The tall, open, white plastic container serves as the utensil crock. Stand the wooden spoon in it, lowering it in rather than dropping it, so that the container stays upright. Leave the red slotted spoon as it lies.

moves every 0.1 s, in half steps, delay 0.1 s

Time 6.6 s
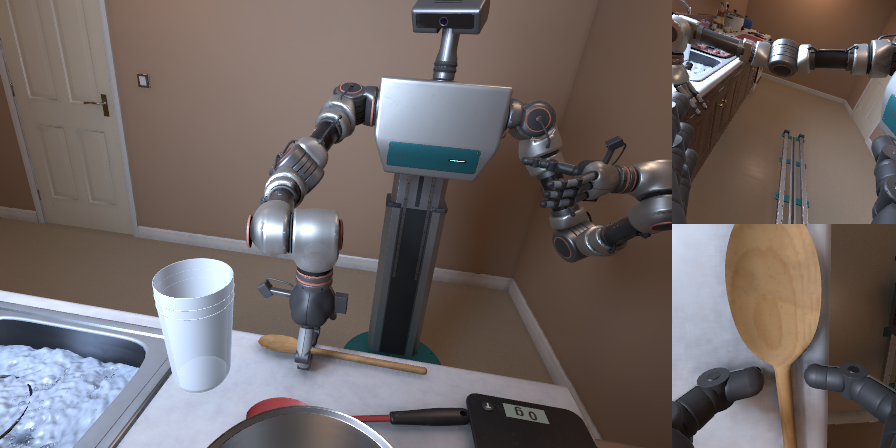C523 R495620378500600500516500599026t500477629i523603629m500521630r477603629e478561460 L611548444401507511509477597126t500576645i523426647m500426647r477426647e680605493

hold
Rt500502500m500498500
Rt500505500m500496500
hold
Rm500496500
Rt500503501m500496501
Rm500496501
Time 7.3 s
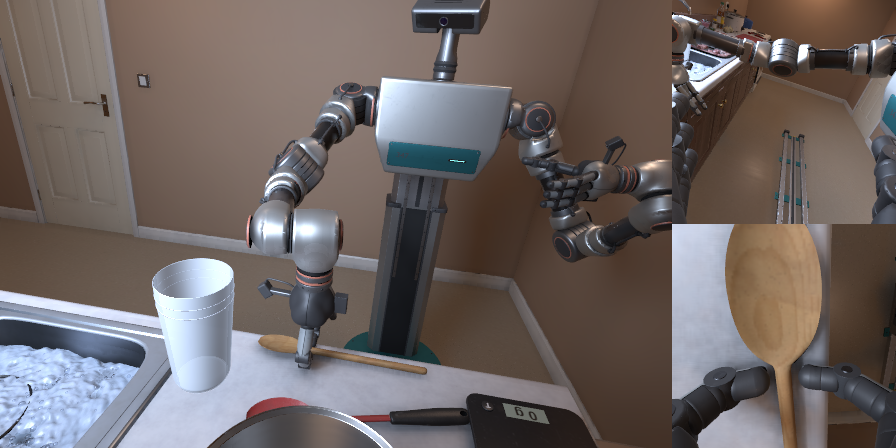C523 R495620378500600500516500599017t500482629i523603629m500517630r477603629e478561460 L611548444401507511509477597126t500576645i523426647m500426647r477426647e680605493

Rt500503500m500496500
Rt500504500m500495500
Rm500495500
Rt500504500m500495500
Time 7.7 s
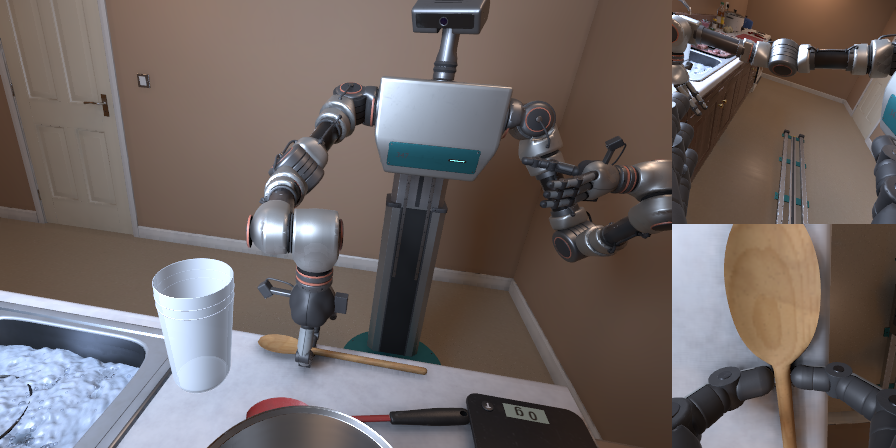C523 R495620378500600500516500599009t500485629i523603629m500512630r477603629e478561460 L611548444401507511509477597126t500576645i523426647m500426647r477426647e680605493

Rt500500499m500498499
Rt500504497i500497503m500492495r500497503
Rt500507495i500494505m500487491r500494505
Rt500508495i500493506m500486491r500493506
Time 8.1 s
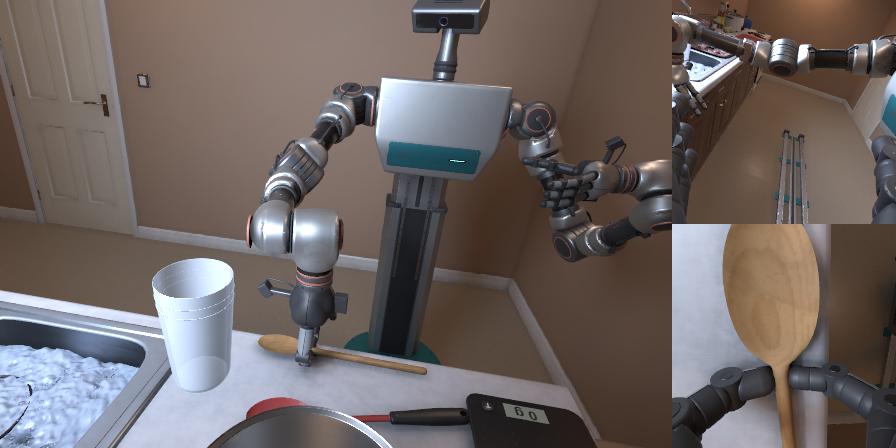C523 R495620378500600500516500599006t500486628i523601630m500510630r477601630e478561460 L611548444401507511509477597126t500576645i523426647m500426647r477426647e680605493

R500498500t500509495i500494505m500486492r500494505
R500482500i500494505r500494505
R500460500501500501500i500493505r500493505
R500438500501500504500
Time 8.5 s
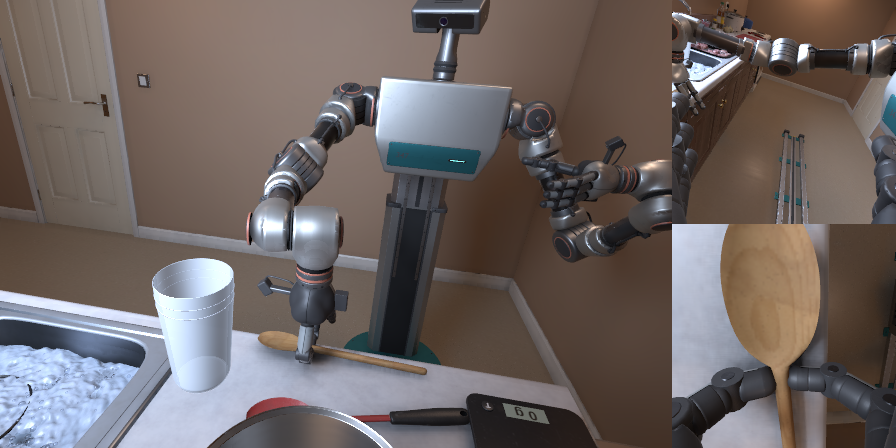C523 R495617378500600500516500599005t500487628i523594637m500509629r477594637e478560460 L611548444401507511509477597126t500576645i523426647m500426647r477426647e680605493

R501420499501500507500
R503406500503500517500i500496502r500496502
R503396500504498524500e506426477
R501394499504492527500i500496502r500496502e510414476
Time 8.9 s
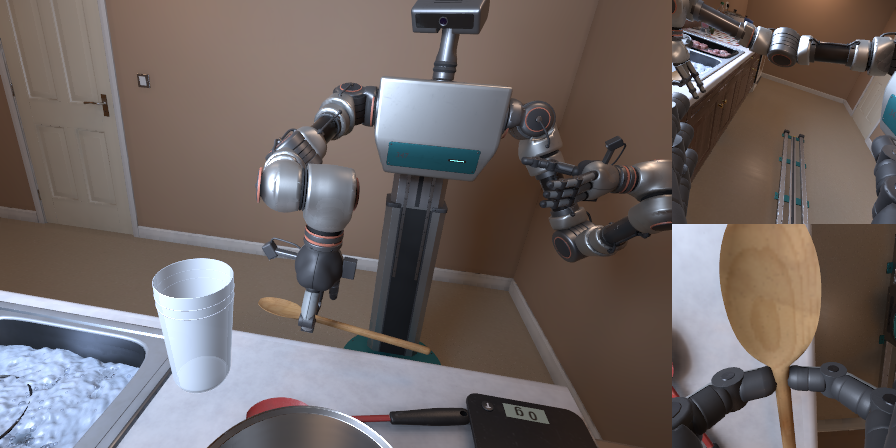C523 R495599378491600501515500599005t500487628i523588641m500509629r477588641e477553458 L611548444401507511509477597126t500576645i523426647m500426647r477426647e680605493

R499394496506488528500i500495503r500495503e520408477
R493394493504484530500e524412482
R483396491504480530500i500496502r500496502e521416487 Le501498501
R476402487503478528500e520424494
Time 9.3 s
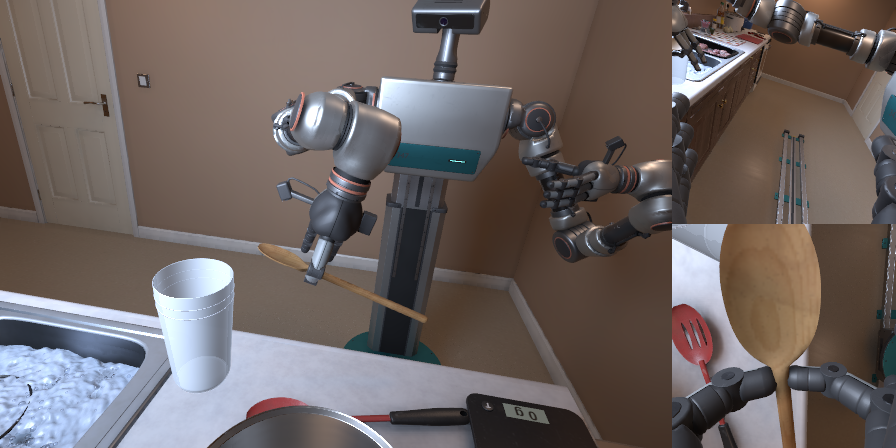C523 R493576377469595501505500600005t500487628i523583643m500509629r477583643e480534453 L611548444401507511509477597126t500576645i523426647m500426647r477426647e680605493

R470408484500478528500e516430496
R466414480500476528500i500498501r500498501e513436501
R461418477498474527500
R456424476496474527500
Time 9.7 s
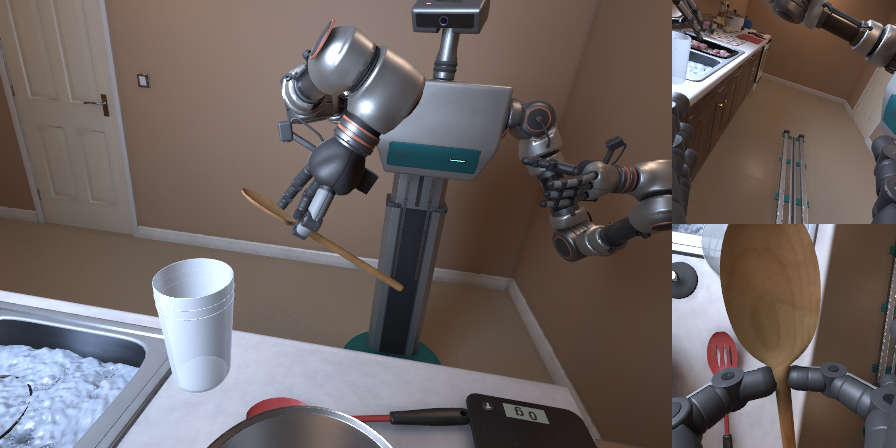C523 R486556373450586495487499599005t500487628i523580644m500509629r477580644e483518453 L611548444401507511509477597126t500576645i523426647m500426647r477426647e680605493

R453430476496474527500
R452436474494472525500
R449440474493472524500
R445442473491472523500
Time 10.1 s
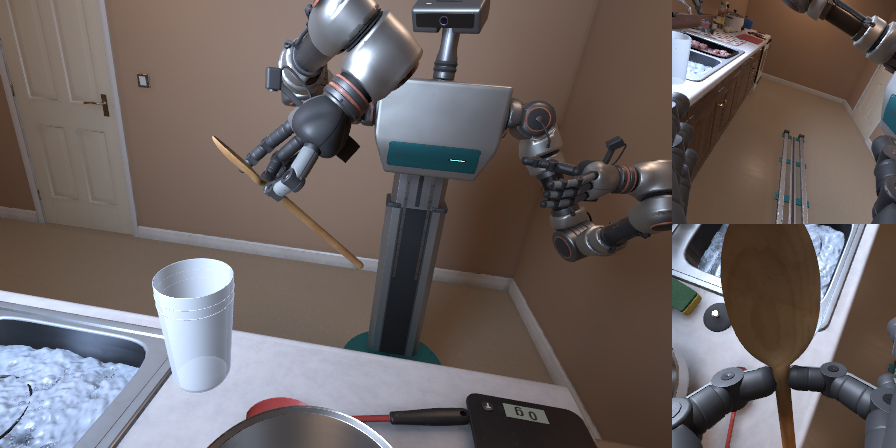C523 R475540367437575480467498595005t500487628i523579645m500509629r477579645e481510455 L611548444401507511509477597126t500576645i523426647m500426647r477426647e680605493

R445446473491472523500
R445450473490472521500
R445454473490472521500
R445458473487472521500
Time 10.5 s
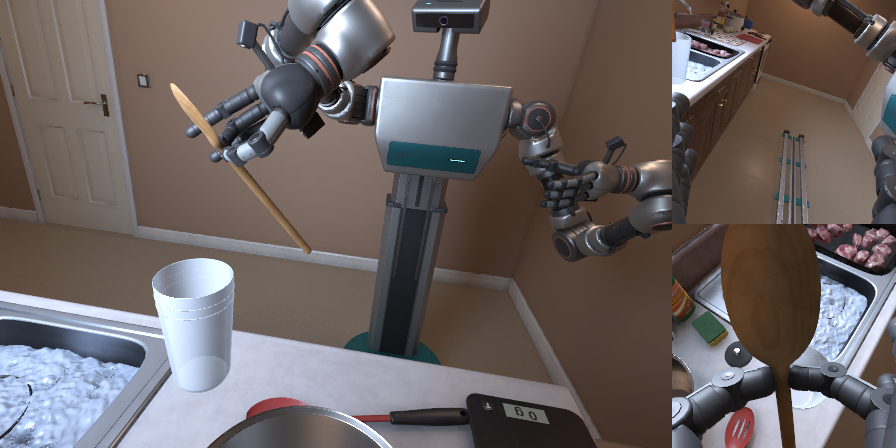C523 R463528361432562461449497586005t500487628i523579645m500509629r477579645e472505459 L611548444401507511509477597126t500576645i523426647m500426647r477426647e680605493

R446462474486472520500
R448466476486472520500
R451472476484472518500
R458478480484472515500
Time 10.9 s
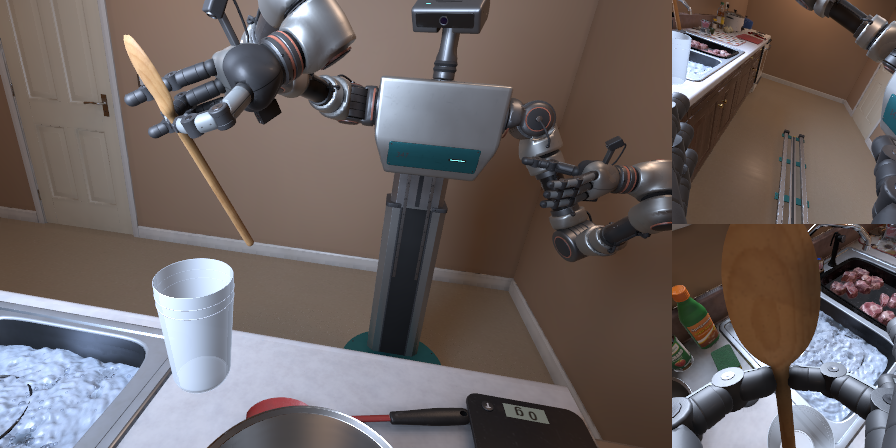C523 R451520354434547442432495573005t500487628i523579645m500509629r477579645e462505465 L611548444401507511509477597126t500576645i523426647m500426647r477426647e680605493

R466484486486476514500
R480490491489482511500
R493496496491486506500
R499498499494492503500
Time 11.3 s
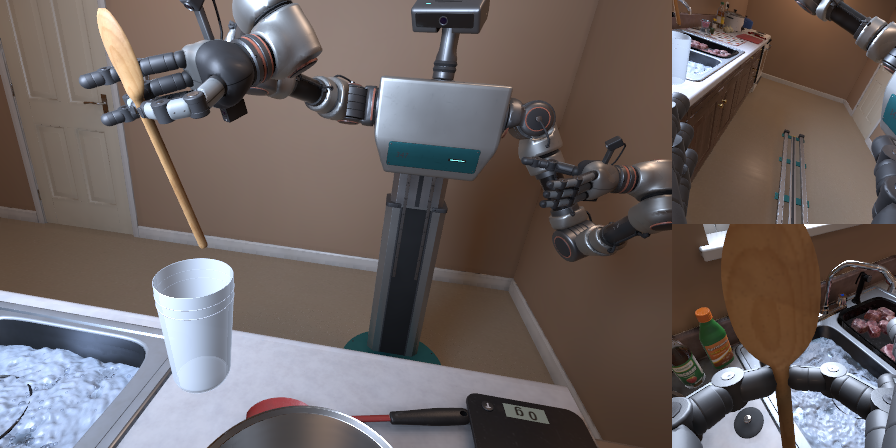C523 R445517351440535428422495562005t500487628i523579645m500509629r477579645e452507471 L611548444401507511509477597126t500576645i523426647m500426647r477426647e680605493

hold
R500500500
hold
R500504500
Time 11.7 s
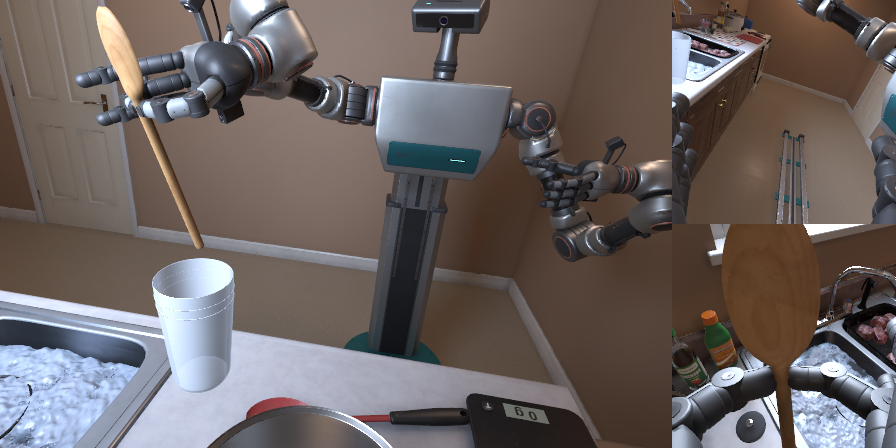C523 R445516351442533426420495560005t500487628i523579645m500509629r477579645e450507472 L611548444401507511509477597126t500576645i523426647m500426647r477426647e680605493

R500518503499502499500
R497536506496502499500
R494560508493502499500
R493580510492502500500
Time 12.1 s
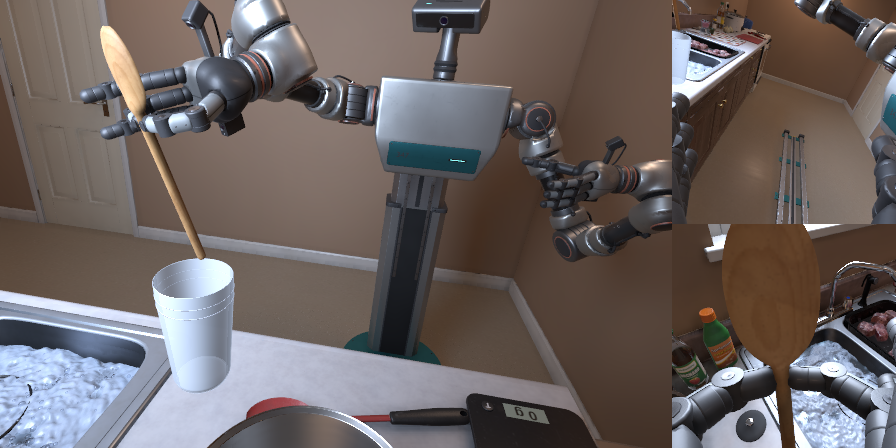C523 R445522352441532426421497561005t500487628i523579645m500509629r477579645e449509473 L611548444401507511509477597126t500576645i523426647m500426647r477426647e680605493

R496590510494502500500
R499594510
R501594510
R503594508
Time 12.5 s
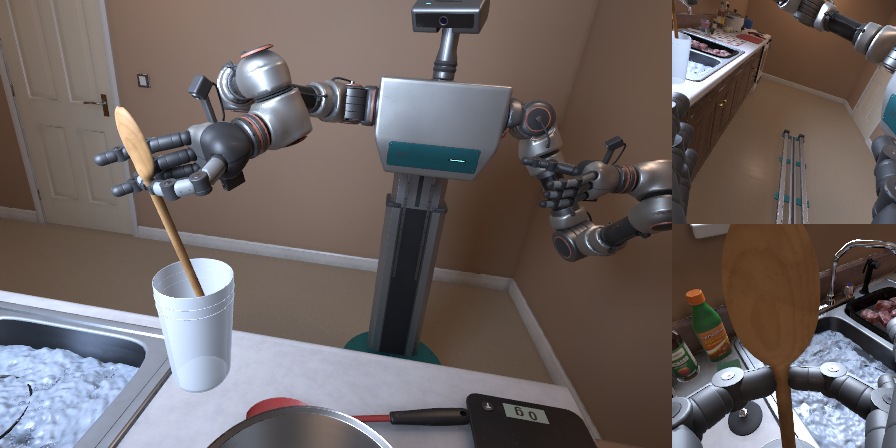C523 R444542354440529425422500562005t500487628i523579645m500509629r477579645e445518474 L611548444401507511509477597126t500576645i523426647m500426647r477426647e680605493

R503594508
R503590508
R501576507
R501560507
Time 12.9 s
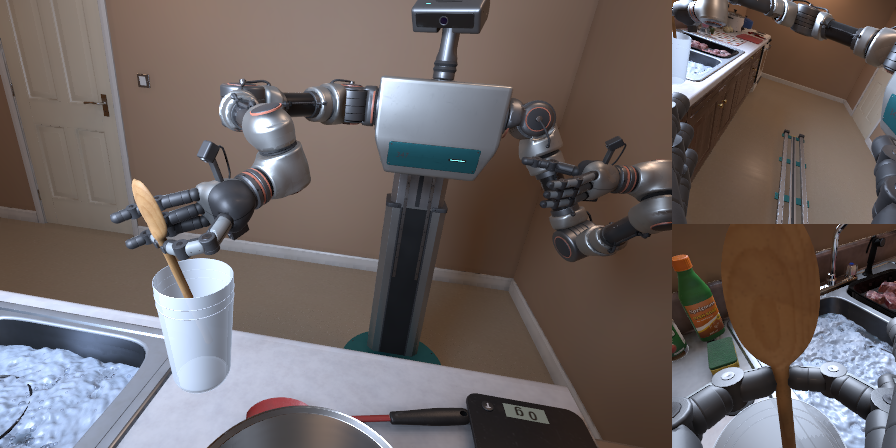C523 R445562356441529425422500562005t500487628i523579645m500509629r477579645e444527474 L611548444401507511509477597126t500576645i523426647m500426647r477426647e681605493

R501540504
R501526501e503506497
R500512500e503498497
hold
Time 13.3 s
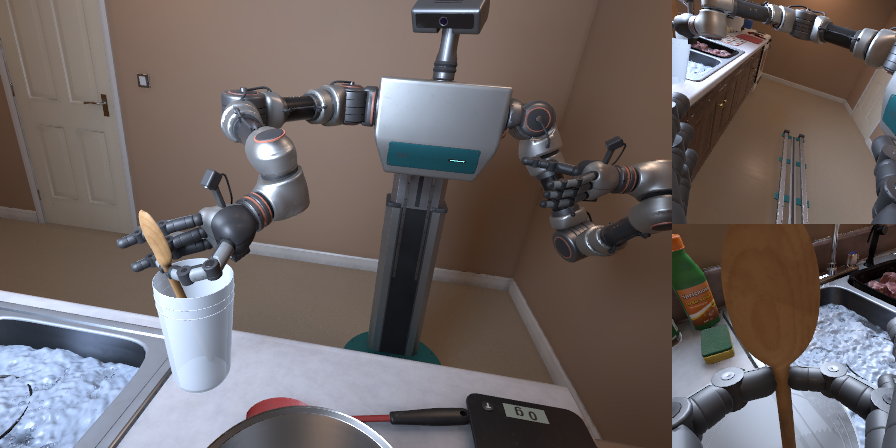C523 R445570357440529425422500562005t500487628i523579645m500509629r477579645e445531474 L611548444401507511509477597126t500576645i523426647m500426647r477426647e681605493

hold
hold
Rt500504498m500492496
Rt500501500m500499500
Rt500499500m500501500
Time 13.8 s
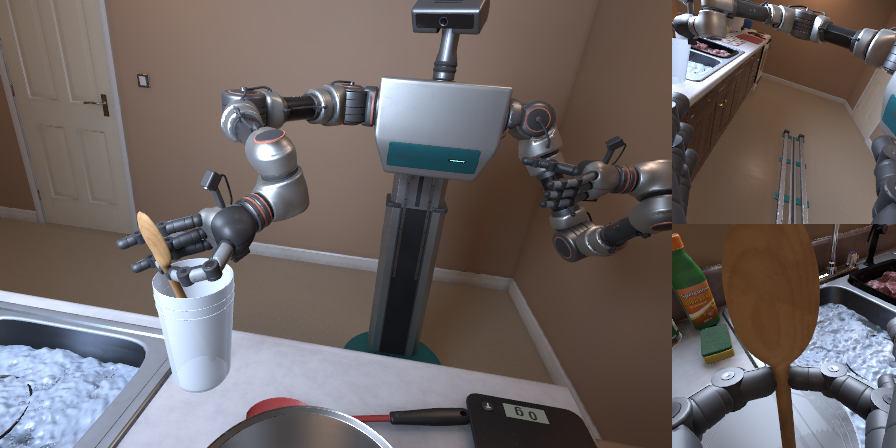C523 R445570357441530425422500562005t500486628i523579645m500509630r477579645e445531474 L611548444401507511509477597126t500576645i523426647m500426647r477426647e681605493

Rt500498499m500501499
Rt500498499m500501499
Rt500497499m500502499
Rt500491502i500510495m500510500r500510495
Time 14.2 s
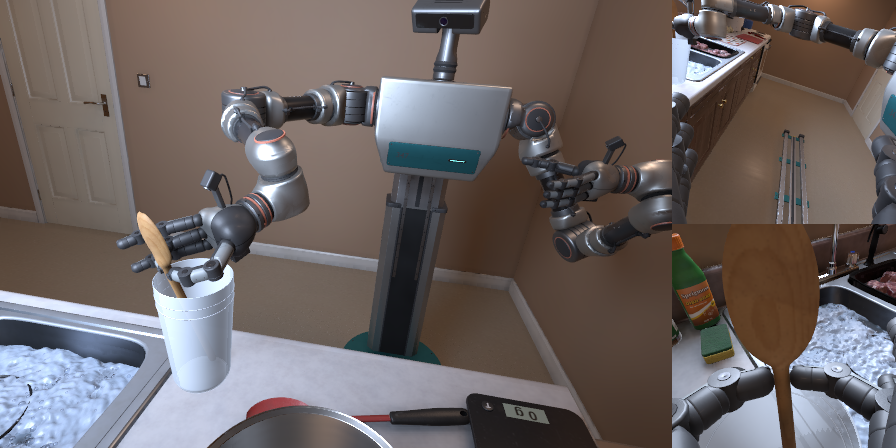C523 R445570357441530425422500562010t500484628i523579645m500512630r477579645e445531474 L611548444401507511509477597126t500576645i523426647m500426647r477426647e681605493

Rt500486501i500514492m500515501r500514492
Rt500483503i500512492m500518501r500512492
Rt500485505i500509494m500516505r500509494
Ri500510493r500510493
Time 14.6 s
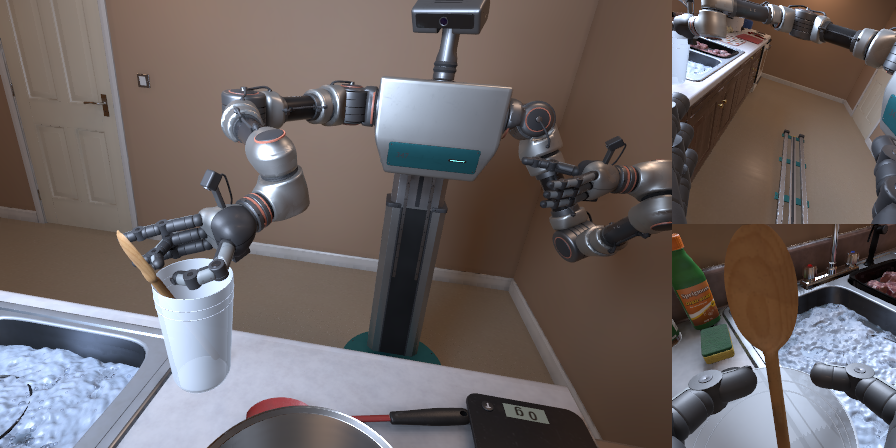C523 R445570357441530425422500562040t500470630i523592638m500528631r477592638e445531474 L611548444401507511509477597126t500576645i523426647m500426647r477426647e681605493

Ri500509493r500509493
hold
Ri500503497m500501501r500503497
R507498507
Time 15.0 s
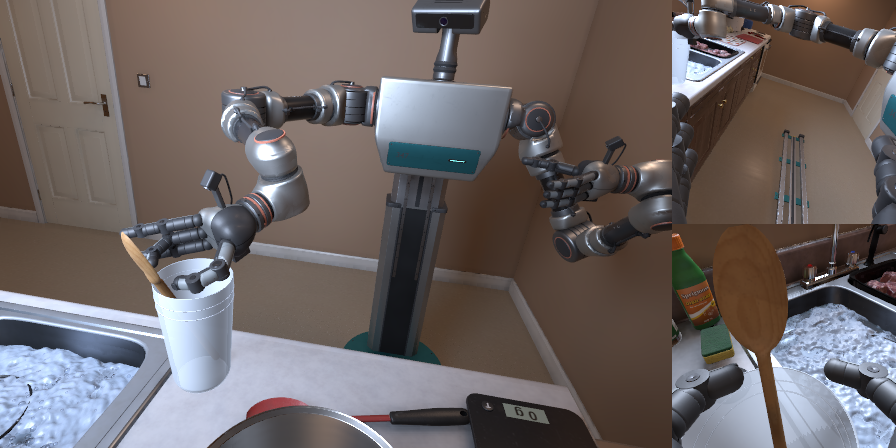C523 R445570357441530425422500562055t500463634i523601630m500535635r477601630e445531474 L611548444401507511509477597126t500576645i523426647m500426647r477426647e681605493

R517492520
R530482538i500503497r500503497
R542472554
R551464565
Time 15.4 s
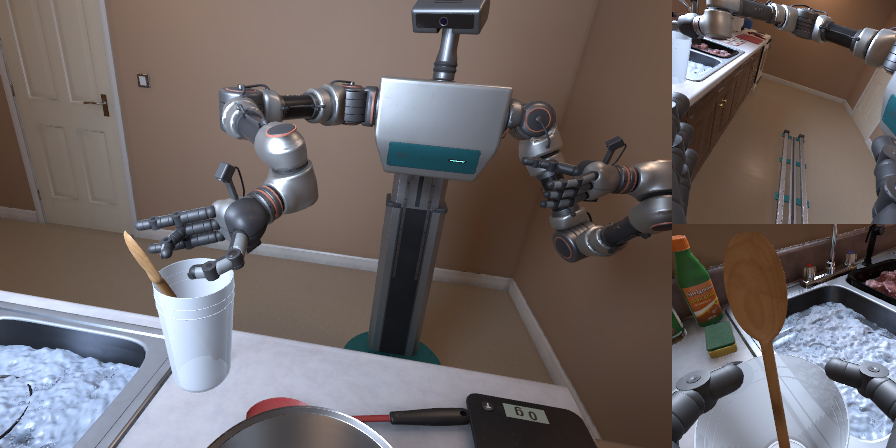C523 R449567363441530425422500562056t500463634i523600632m500536636r477600632e443530476 L611548444401507511509477597126t500576645i523426647m500426647r477426647e681605493

R555456570
R556452568
R552456564
R542462554
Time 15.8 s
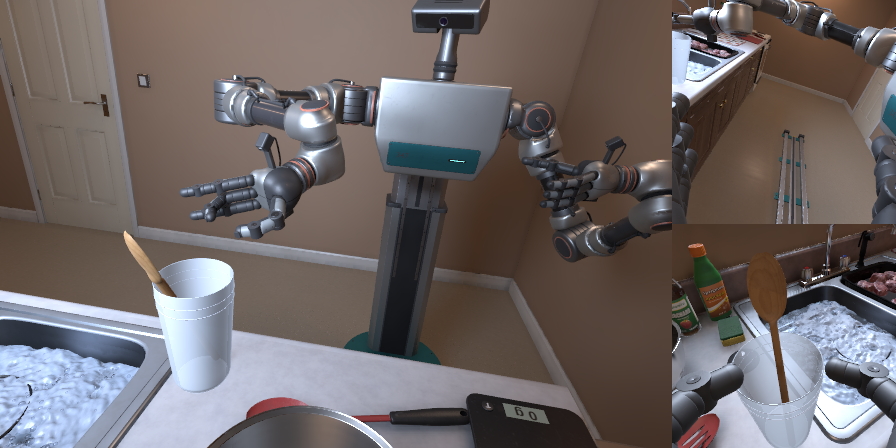C523 R461558377441529425421500562056t500463634i523600632m500536636r477600632e439526480 L611548444401507511509477597126t500576645i523426647m500426647r477426647e681605493

R530472538
R517484523
hold
hold
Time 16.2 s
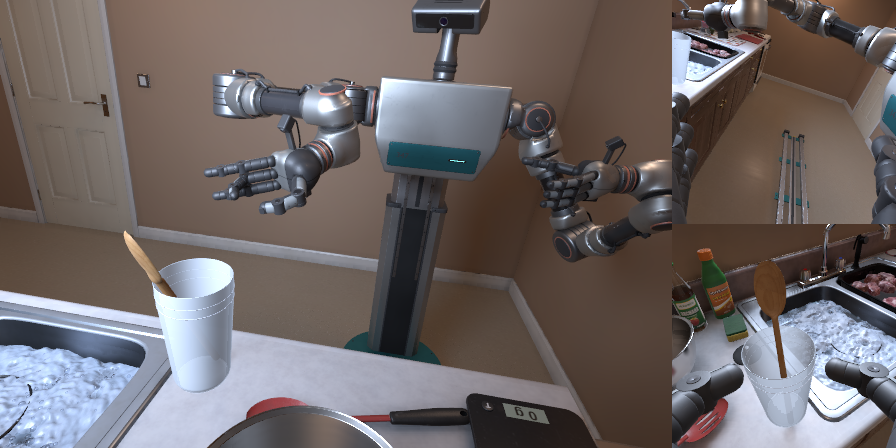C523 R467553385441530425422500562056t500463634i523600632m500536636r477600632e438523482 L611548444401507511509477597126t500576645i523426647m500426647r477426647e681605493

R501500499
hold
hold
hold
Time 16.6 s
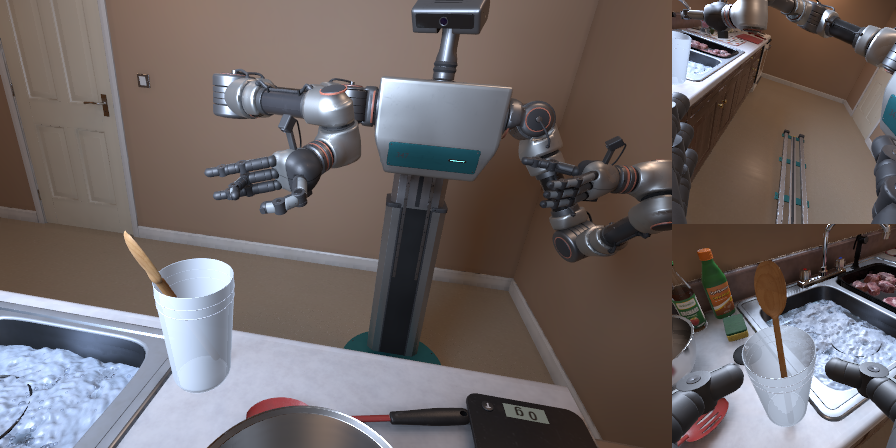C523 R467553385441530425422500562056t500463634i523600632m500536636r477600632e438523481 L611548444401507511509477597126t500576645i523426647m500426647r477426647e681605493

hold
hold
hold
hold
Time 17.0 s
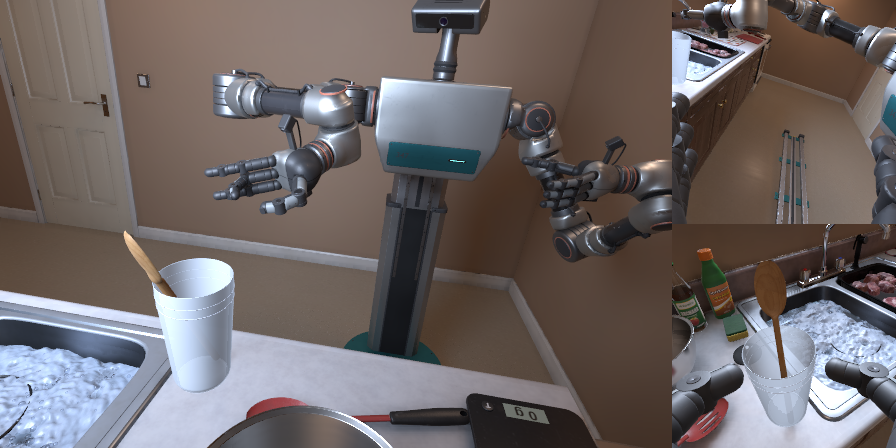C523 R467553385441530425422500562056t500463634i523600632m500536636r477600632e438523481 L611548444401507511509477597126t500576645i523426647m500426647r477426647e681605493

hold
hold
hold
hold
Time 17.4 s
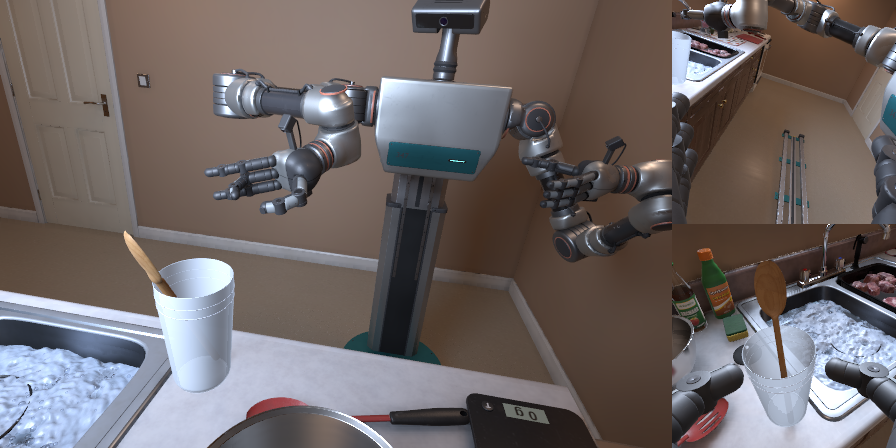C523 R467553385441530425422500562056t500463634i523600632m500536636r477600632e438523481 L611548444401507511509477597126t500576645i523426647m500426647r477426647e681605493

done
